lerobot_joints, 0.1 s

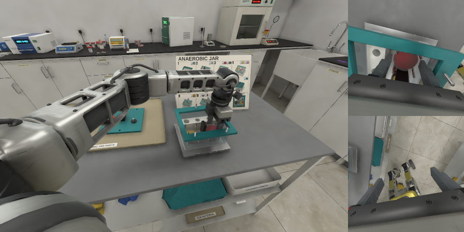R joints 140 57 -100 108 -53 111 -107, 331 -249 360, 0 0 -100, -29 -96 0, 110. L joints 86 19 -90 66 -93 88 -1, 546 103 73, -1 0 -100, -75 -66 0, 63. Torso joints 416. Base. Camera 115 43 452, 68 39 -62, 50 -86 0
{"right_j1.pos": 139.9, "right_j2.pos": 56.7, "right_j3.pos": -100.4, "right_j4.pos": 108.3, "right_j5.pos": -53.3, "right_j6.pos": 110.7, "right_j7.pos": -107.0, "right_grip.pos": 100, "left_j1.pos": 85.5, "left_j2.pos": 18.9, "left_j3.pos": -89.9, "left_j4.pos": 65.9, "left_j5.pos": -93.1, "left_j6.pos": 87.6, "left_j7.pos": -1.5, "left_grip.pos": 57, "t1.pos": 416.3, "forward.pos": 0.0, "left.pos": 0.0, "turn_left.pos": 0.0}

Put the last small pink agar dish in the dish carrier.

{"right_j1.pos": 139.9, "right_j2.pos": 56.7, "right_j3.pos": -100.4, "right_j4.pos": 108.3, "right_j5.pos": -53.3, "right_j6.pos": 110.7, "right_j7.pos": -107.0, "right_grip.pos": 100, "left_j1.pos": 88.7, "left_j2.pos": 19.1, "left_j3.pos": -88.5, "left_j4.pos": 66.4, "left_j5.pos": -91.4, "left_j6.pos": 90.9, "left_j7.pos": -1.2, "left_grip.pos": 57, "t1.pos": 416.3, "forward.pos": 0.0, "left.pos": 0.0, "turn_left.pos": 0.0}
